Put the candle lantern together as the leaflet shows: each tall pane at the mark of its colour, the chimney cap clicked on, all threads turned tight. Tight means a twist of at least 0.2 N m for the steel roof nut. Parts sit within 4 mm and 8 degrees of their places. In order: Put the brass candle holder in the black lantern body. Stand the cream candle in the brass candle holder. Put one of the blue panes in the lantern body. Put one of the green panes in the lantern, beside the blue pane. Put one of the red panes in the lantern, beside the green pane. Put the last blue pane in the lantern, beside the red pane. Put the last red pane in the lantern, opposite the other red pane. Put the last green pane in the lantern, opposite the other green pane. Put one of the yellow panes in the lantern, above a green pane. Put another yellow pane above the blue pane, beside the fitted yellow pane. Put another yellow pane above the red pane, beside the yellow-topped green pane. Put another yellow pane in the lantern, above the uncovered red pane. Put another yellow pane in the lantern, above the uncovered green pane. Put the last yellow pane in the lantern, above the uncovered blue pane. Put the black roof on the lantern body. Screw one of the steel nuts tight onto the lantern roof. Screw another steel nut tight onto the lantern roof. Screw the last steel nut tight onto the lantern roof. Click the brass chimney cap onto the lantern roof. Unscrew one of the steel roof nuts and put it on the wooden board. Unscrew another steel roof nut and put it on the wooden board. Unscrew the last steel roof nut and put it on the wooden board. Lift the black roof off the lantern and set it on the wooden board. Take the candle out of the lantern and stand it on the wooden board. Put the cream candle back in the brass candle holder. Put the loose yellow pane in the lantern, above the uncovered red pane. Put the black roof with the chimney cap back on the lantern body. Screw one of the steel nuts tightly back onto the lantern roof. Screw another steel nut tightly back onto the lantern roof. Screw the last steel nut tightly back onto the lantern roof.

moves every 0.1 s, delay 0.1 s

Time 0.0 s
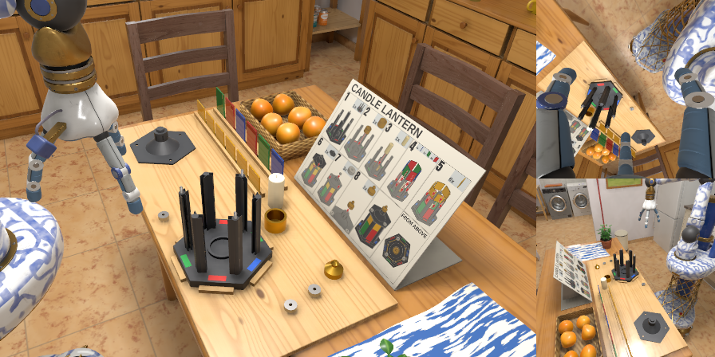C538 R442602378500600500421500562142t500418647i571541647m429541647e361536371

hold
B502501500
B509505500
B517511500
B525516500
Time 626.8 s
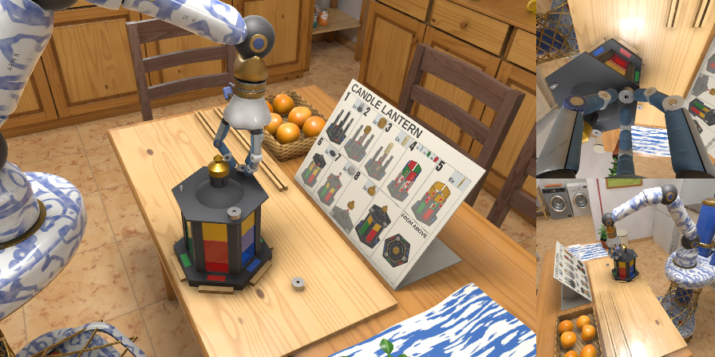C538 R491637439493599489600507506028t500478647i519511646m481511646e420549429

R500500500504447506500
R500499500504447506500
R500499500504446506500
R500500500504446506500
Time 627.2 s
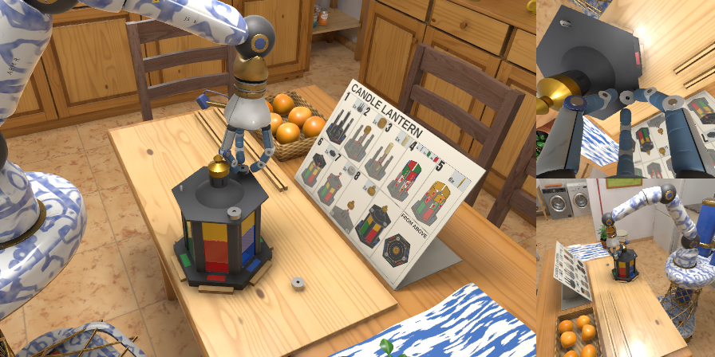C538 R491637439493599489562513577028t500478647i519511646m481511646e421549425

R500500500505447506500
R500500500505447506500
R500500500504447506500
R500500501504447506500
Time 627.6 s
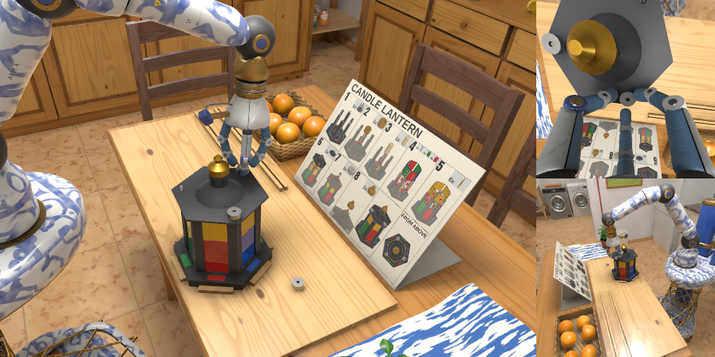C538 R491637439493599489485510598028t500478647i519511646m481511646e423549421

R500500501505447506500
R499500500505446505500
R499500500504446505500
R500499500504447505500
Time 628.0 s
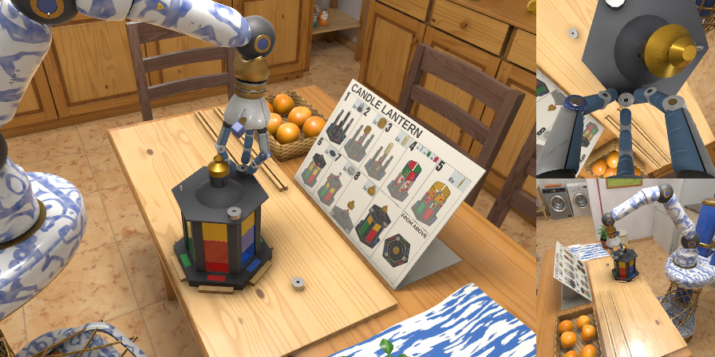C538 R490637439493599489417500555028t500478647i519511646m481511646e424550417

R501499500505448506500
R500500500503465504500
R500501500501487501500
hold
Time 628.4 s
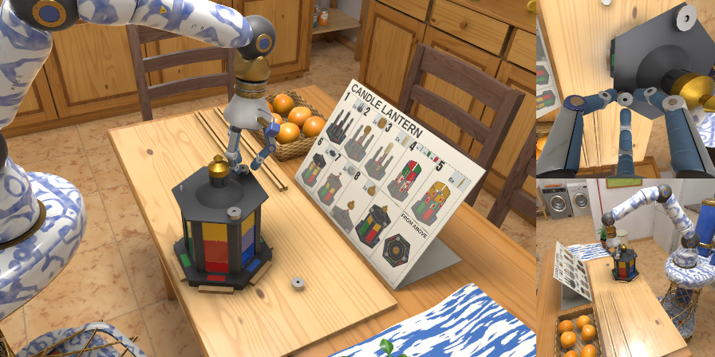C538 R491637439493599489400493497028t500478647i519511646m481511646e425551413

R500499500500500500500
hold
hold
hold
R500504500
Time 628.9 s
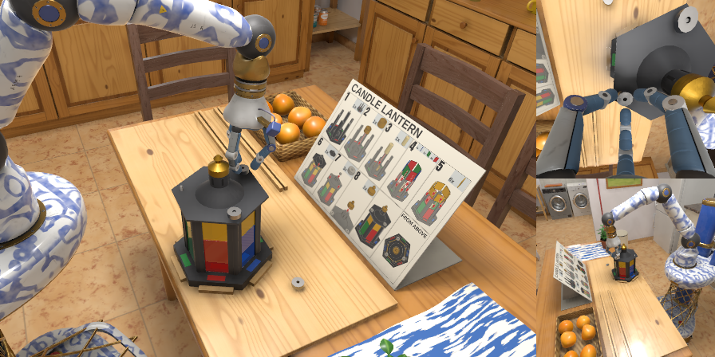C538 R491637439493599489400493497028t500478647i519511646m481511646e425551413

R499508501t500503500i498499500m502499500
R499507501t500503499i497498499m503498499
R500504500t500512495i485492493m515491493
Rt500501500i497499500m503498500
